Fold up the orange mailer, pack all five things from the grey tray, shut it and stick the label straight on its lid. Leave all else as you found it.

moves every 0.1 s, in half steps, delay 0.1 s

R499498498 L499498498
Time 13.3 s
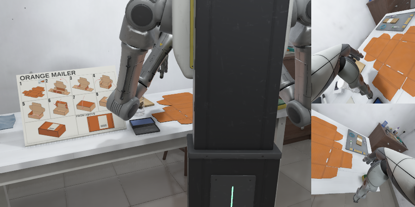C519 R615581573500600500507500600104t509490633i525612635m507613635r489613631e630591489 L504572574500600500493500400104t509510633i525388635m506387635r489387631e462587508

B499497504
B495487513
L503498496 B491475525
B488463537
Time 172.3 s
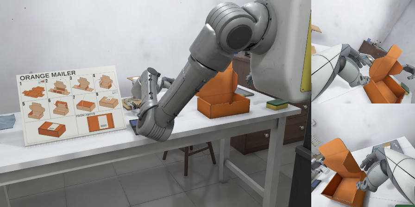C519 R617593593420554473468500595036t514524634i525576635m507576635r488576631e724570515 L524593584592535518513516402038t514476635i524423635m506422636r489422631e494590464

R460506439511500465500t500502500i500496500m500496500r500497500 L496502515496494493500
R446506455511498465500t500499500i500499500m500499500 L497500513496494493500
R440506465513498464500t501510498i500495499m500498499 L499498512496494493500
R437506469513498464500t500501500i500499500m500499500 L500498513496494493500
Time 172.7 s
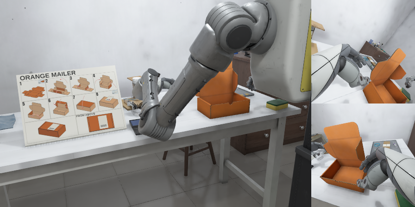C519 R611595583435573478468500595029t515527634i525572635m506573635r488573631e720575514 L523593587593531520517513402039t514477635i524422635m506422636r489421631e495590465

R436506474511500465500t499500500 L500498513496494493500
R431510483511500465500t500508498i499495499m500496499 L499500512495494494500
R425514493513500464500t500499501i500501500m500499500 L499500512495494494500
R420518502513498464500t500498501m500501500 L500500513496492493500
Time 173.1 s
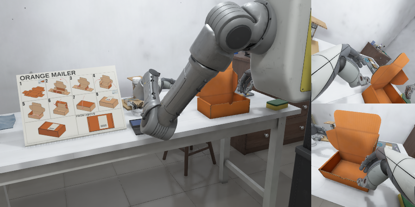C519 R598598578456589485469500595023t516532633i524570635m506571635r488573631e704582524 L523593590594526523522509403039t514477635i524422635m506422636r489421631e497590467

R421530513511498465500 L502500513496492493500
R425548524511500468500 L505500513496494493500
R438568529510500475500 L505498515496494493500
R459586525505500484500e449510506 L508498516496494493500
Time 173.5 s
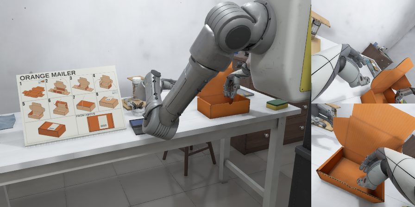C519 R581608583483598494468500595026t515530634i525572635m507572635r488573631e677585537 L524594594594521528527504404039t514477635i524422635m506422636r489421631e499591469

R481580516503500492500e475512495 L513498518497494495500
R496550506e493510490 L519498520498496496500
R502528499e502508490 L522498518498498496500
R501520497 L523496515499498498500
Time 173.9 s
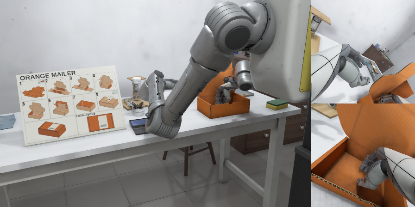C519 R577622586489599496468501595026t515530634i525572635m507572635r488573631e674587536 L526594599594518530531501405039t514477635i524422635m506422636r489421631e502591472

R501514502493500499500 L525498514
R501510502477500494500 L525498514500498500500
R500508504465500489500m500501502 L520500512
R500506504461500486500m500501503 L510500506
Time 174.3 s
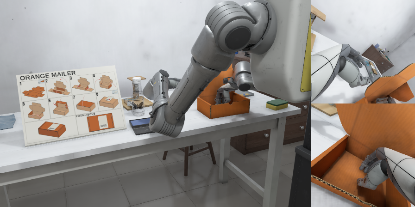C519 R576622587491599487468510594025t515530634i525572635m506570634r488572631e671584540 L531593602593518531532500405039t514477635i524422635m506422636r489421631e505591475

R501508502468500489500m500503503
R502510499m500505502
Rm500507502
Rm500508502
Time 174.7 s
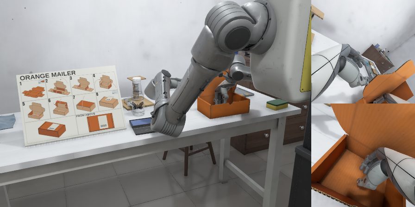C519 R576621587497596472469526592024t515530634i525572635m506567635r488573631e667581544 L532594602593518531532500405039t514477635i524422635m506422636r489421631e505591475

Rm500509502
Ri501500501m500510502
R504510498r501500501
Rm500511502 L501498502
Rm500511502
Ri500502501m500512502
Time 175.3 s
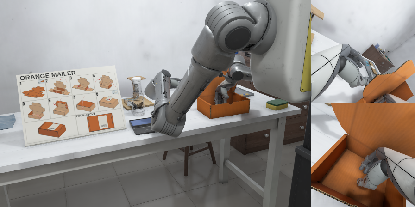C519 R576621587497596471469526591024t515529634i525570635m506569635r489572631e667581544 L532593602593518531532500405039t514477635i524422635m506422636r489421631e505591475

Rm501512503
Ri500503501m501513503
Rr499501501 L504498498
Rm501514503 L515498490
Ri500504501 L530500480
Rm501515503 L536500473t500500499
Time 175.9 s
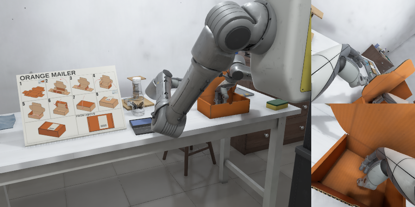C519 R576621587497596471469527591024t515529634i525570635m506569635r489571631e667581544 L535593600593518532532500405038t514476635i524422635m506422636r489421631e506593473

Ri499504501 L534500469
Rm501515503 L533500468
Rm501515503r500502500 L536500473e524520477
Rm501515503 L542498486t499504501e529516490
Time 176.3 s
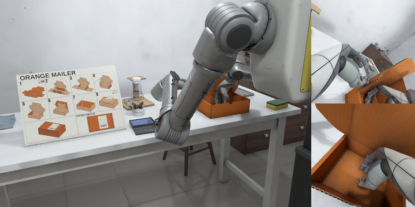C519 R576621587497596471470526592025t515529634i525571636m506570635r488572632e667581544 L541593594593518532532500405034t515472633i524422635m506422636r489421631e510597467

Ri500503500m501515503 L546492497t499506501e529510503
Rm501515503 L546486506t499508502
L544478511t499508502
L540474513t499505501
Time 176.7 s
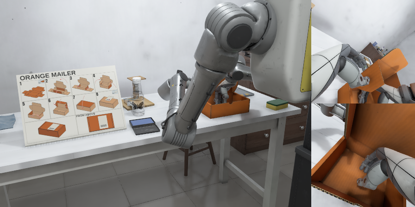C519 R576621587497596471470526592026t515530634i524573635m506572634r488573631e667581544 L549591594593518531532500405040t514478634i524422635m506422636r489421631e514598467

L536476513e511498517
Rr501500500 L524486508t500499500e501496511
Rm501514504
Ri501501501r500499500 Lt501497500
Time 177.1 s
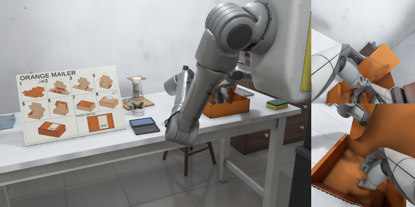C519 R576621587497596471470526592027t515530634i525573635m506572634r489573631e667581544 L555588596593518531532500405043t513481635i524422635m506422636r489421631e516598470

Lt501496499
hold
Ri500501501m501514505 Li500502500m500502500r500502500
Lt500499500i500505500m500506500r500505500
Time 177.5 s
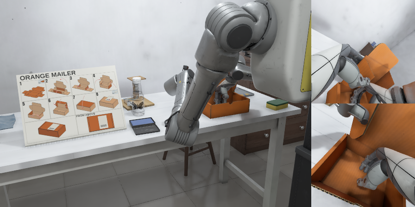C519 R576621587497596471470527591026t515530634i525572636m507572635r489572631e667581544 L555588596593518531532500405040t514478634i524423635m506422636r489422631e516598470

L502498499r500505500
Ri500501500 L504498498i500505500m500506499r500505500
L505498497t500499500i501500500m500506500r500505500
Li500499500m500506500r500505500
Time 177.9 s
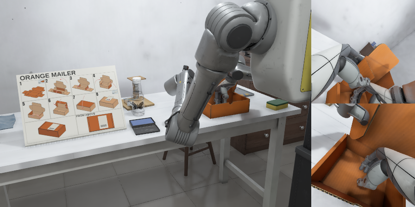C519 R576621587497596471470527591026t515530634i525572636m507572635r489572631e667581544 L555587596593518531532500405035t514479634i525427636m506429636r489429631e517598469

L504498498t501491499i500505499m500501499r500505500
L504498498t503473493i498515496m500505497
L505498497t505458485i498523492m500510495r500506498
Ri500501500 L504498498t504462484i498522491m500512495r500509497
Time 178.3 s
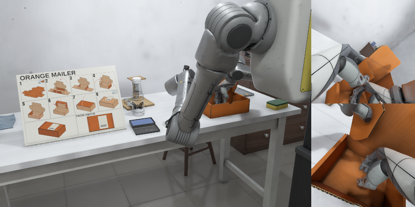C519 R576621587497596471470527591026t515530634i525572636m507572635r489572631e667581544 L556587596593518531532500405007t517458630i524437633m506435633r489434631e517598469

Lt501475489i498520491m499513495r500505498
Rm501515505 Lt500478490i497522491m499514495
Lt500476489i496522491r500503499
Lt500474487i497523490m500514494r500503499
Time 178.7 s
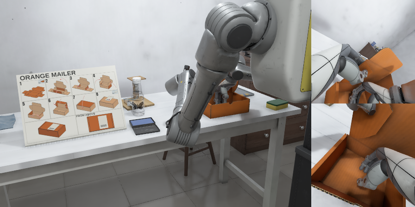C519 R576621587497596471470526592026t515530634i525572636m507572635r489572631e667581544 L556587596593518532532500405001t518457630i523440633m506439633r489437630e517598469

Lt500472486i497524489m500515493r500503499
Rm500515505 Lt500471486m500515493
Lt500471486r500503499
R503508496t500501500i500498500m500508504r500499500 Lt499470485
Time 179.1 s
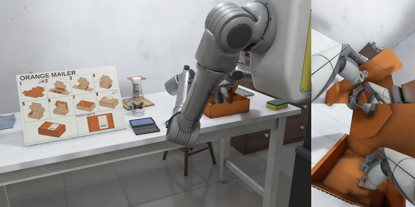C519 R576621587497596471470526592026t515530634i525572636m506572635r489572631e667581544 L556587596593518532532500405001t517458631i524441634m508440634r489438630e517598469

R505476493508498507500t501505500i500494500m500498501r500495500 Lt499470485
R511436490521498514500m500495500 Lt499470485m497514493
R514402484522498518500t501505500i500494500m500491498r500495500e540492500 Lt498470485
R512388478516500519500t501504500i500494500m500493499r500495500e534486505 Lt498470485
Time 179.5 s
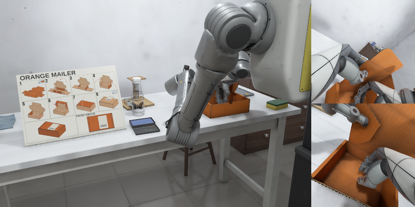C519 R578610586490598483467513593016t516535634i525566636m506568636r489567631e673581543 L556587596593518531532500405001t517458631i524441634m505441634r489439629e517599469

R504388482504502521500t501504500i500494500m500494500r500495500e517484512 Lt498470485
R496388488495502521500t501504500i500494500m500495500r500495500e501480520 Lt497470485
R492388493490502521500t501504500i500494500m500495500r500495500e489476528 Lt497471485
R490386494489502519500t501504500i500494499m500494499r500495500 Lt496471485
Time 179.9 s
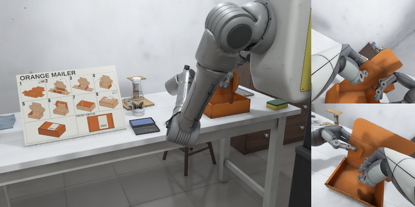C519 R577586583475595483467508594004t517540634i525558636m506561636r489560631e674577547 L556587596593518531532500405001t517458631i523442634m505441634r489439629e517599469

R488386495491500518500t501504500i500496499m500494499r500495500 Lt496471485m501514492
R484388499490500516500t501504500m500496500 Lt496471486
R474394511492500511500t501504500 Lt495471486
R462400526496500506500t501509497i498495498m500498499 Lt495471486m498513493
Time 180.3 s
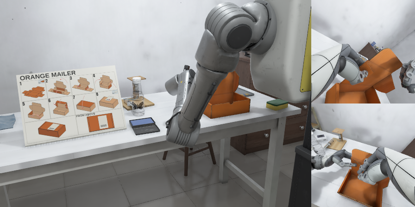C519 R573565583465591478467510594000t517543634i525555635m506555635r489556632e670572552 L556587596593518531532500405001t517458631i524442634m508441634r489439629e517599469

R455422552t503524489i496486494m500494496 Lt495471486r500502499
R453448575t502519492i497488495m500495497 Lt494471486
R455484588t501509497i499493498m500498500 Lt494471486m498514493
R459514588t500500499i501497499m500500501 Lt494471486
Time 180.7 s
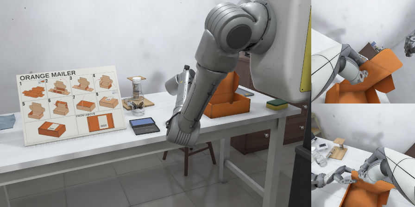C519 R564551596463590476466511593000t518547633i524556636m507554634r489555631e658560562 L556587596593518531532500405001t517458631i524442634m507441634r489440629e517599469

R475556557t500500499 Lt494471486
R494586519t500501499 Lt494471486m499514492
R509566482507502501500 Lt494471485
R516524456512502501500 Lt494471485
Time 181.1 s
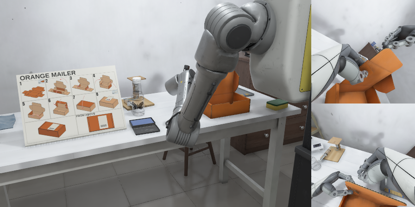C519 R560564605464590477466510594000t518544633i525555635m507554635r489555631e656563560 L556587596593518531532500405001t517458631i524442634m507441634r489440629e517599469

R519500444516500501500 Lt494471485
R519500444515500499500 Lt494470485
R519508445517500498500t503515494i497490496m499496498e529522481 Lt494469485i497520489
R518516446519500497500t506530485i495482491m499491495 Lt494468485i497519490
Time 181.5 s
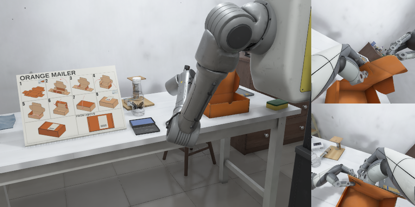C519 R563564594463592489467498594000t518547633i525556636m507554635r489555631e662569556 L556587595593518531532500405001t517460632i524445633m507441634r488438630e517599469

R515528450520500499500t508535479i494477488m499489493 Lt494468484i497517491
R513538455521500498500t505524486i495481491m499493496 Lt494467483i496514492
R511550461525500496500t504518491i495483493m499494497r500496500 Lt494466483i497512493
R510556466528502497500t503513494i496484494m499496498 Lt494466483i498515492
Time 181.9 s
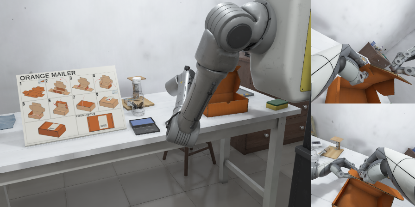C519 R566571585464593506467482593000t519552631i527557636m506551633r489556632e667576549 L556588595593518531531501405002t517462632i522446633m507441634r489436630e517599469

R507560479524502499500t502508496i496488495m500498499r500497498 Lt494466483
R502562490518502500500t502510495 Lt494466483i496511495r501506498
R499544498509500500500t503512495i495488495 Lt494466483
Rt501515494i496486494m500498499 Lt495465483i496517492m499517491r500505498
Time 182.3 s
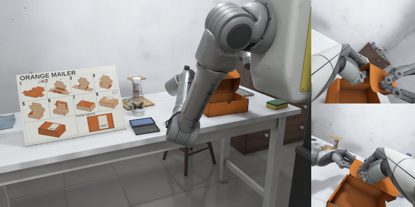C519 R567581583465592519468470590000t519550631i526557636m506551633r489551629e671582543 L556587596593518531532501405002t517461632i524445633m507441634r489437630e517598469

R500506500500500500500t501507497i497490496m500500499r500503502 Lt495465483i497519490
Rt500498500i499495498m500502501r500504502 Lt495465483
Rt499495501i499497499m500503502 Lt495464482i496517491m502517490
Lt495464482i496516492
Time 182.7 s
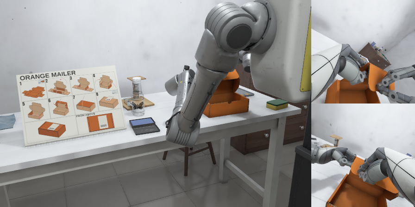C519 R567582583465592519468469590000t518549632i526557636m506552634r489551629e671583541 L556587596593517531532501405001t517461632i525445633m503442635r488439630e517598469

R500498500 Lt495464482i496515493
R505468497491500500500e496482522 Lt495464482i494513494m498515492
R515430495482498500500m500503501e492462542 Lt495464482i494511495
R531414500475496499500e500450549 Lt495464482i495516492
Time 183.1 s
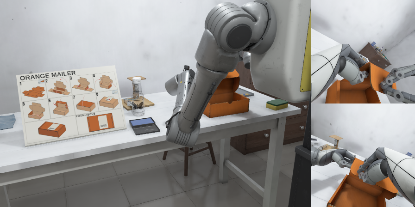C519 R568577583465592515468473591000t518547632i526557636m506552634r489553630e671582543 L556587596593518531532500405001t517460632i524444634m508442635r489439629e517599469

R544420507474496497500i499498499e510446546 Lt494465482i496519490
R556444501483494488500 Lt495463482i495520491m497517491
R564472490495490478500t500499500 L497500499t495463482
R563494482504488473500 L481498507500498500500t495463481i495518491
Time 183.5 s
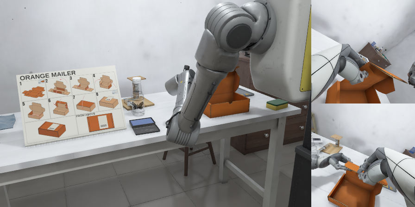C519 R580563582472596500462489592000t518546632i526556636m506554635r489555631e676570553 L556587596593518531532500405000t517461633i526445635m509443635r489440629e517598469

R558506477510488470500m500499500 L460498518500494500500t495462480m496515491
R555512477512488470500 L449500528500492500500t495462480
R551512477511488472500 L449500532500492500500t495462480i496520489r500501500
R534506483506492481500 L456500538500492500500t495462481
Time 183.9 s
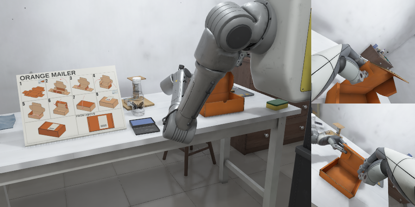C519 R593566577492599507452490587000t518545632i526556636m506553635r489555631e684565553 L546587602592517536536500407000t517460633i524444635m510444635r489441628e514596473

Ri500498500 L462500544501492502500t495463481
L466500548501492502500t495463481m496514492
Rt500501500i499497499 L472500550499492503500t495463481i496521489
L476498550500492500500t495463481r500501500
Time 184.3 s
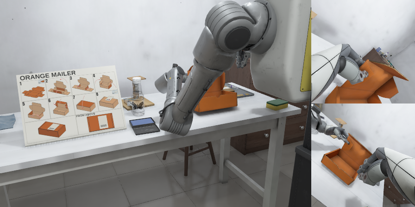C519 R595566577495600507451491587000t518545632i526556636m506553635r489555631e685564554 L540587611590517540540500409000t517460633i524443635m506444635r489442629e512592479

L476496550501492502500t495463481i496523488m501515491
L476498550501492502500t495464481
L478498549t495463481
L485498532500496500500t495463481i496523488
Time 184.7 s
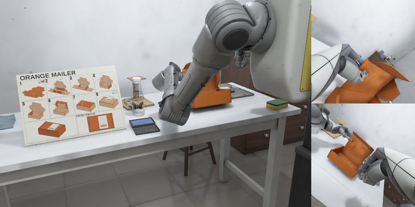C519 R595566577495600507451491587000t518545633i525556636m506553635r489555631e685564554 L534587624588517544545500410000t517460633i524443635m504445634r489442629e511584491

Lt495463481
R501498497 Lt495463481
L500498496501498502500t495463481
Lt495463481
